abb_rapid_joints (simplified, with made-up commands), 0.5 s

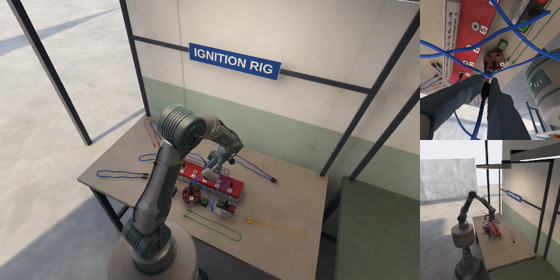R joints 38 24 118 26 56 -133, 409 -175 256, 4 44 -90, -98 20 6, 12. Torso joints 266. Base. Camera -274 -226 1179, 70 4 -71, 7 -100 2
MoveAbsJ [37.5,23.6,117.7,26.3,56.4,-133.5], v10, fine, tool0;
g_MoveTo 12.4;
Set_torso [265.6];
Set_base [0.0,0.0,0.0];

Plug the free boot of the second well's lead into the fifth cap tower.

MoveAbsJ [38.4,34.8,118.7,29.1,44.6,-145.8], v200, fine, tool0;
g_MoveTo 0.4;
